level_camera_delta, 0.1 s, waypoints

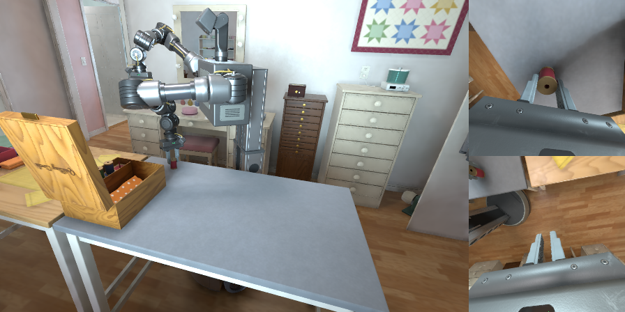R -515 258 1366, 0 100 -1, -98 0 20, 15. L -302 545 1090, 0 100 0, -76 0 -64, 35. Base. Camera 590, 1 42 91, 100 -3 0

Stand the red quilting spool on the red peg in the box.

R500500500500501500500 L501473499500499500493 B500500500
